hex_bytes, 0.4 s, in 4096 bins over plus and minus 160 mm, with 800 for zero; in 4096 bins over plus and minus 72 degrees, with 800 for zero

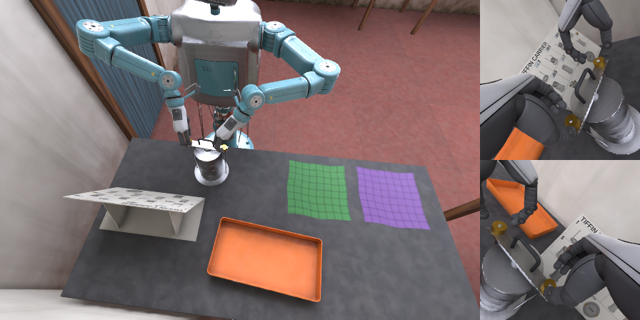R -194 709 526, 10 99 -2, 6 -2 -100, 34, tips 15 22 124, 21 71 125, 4 71 125. L -51 710 502, -9 100 3, 71 4 71, 34, tips 15 -23 124, 21 -71 125, 4 -71 126. Base. Camera 965, 1 86 51, 100 -2 0

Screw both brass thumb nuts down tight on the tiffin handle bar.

7F47E688280D7F842FA5B8008008008008008008008008007E67F887A80280442CA64800800800800800800800800800800800800
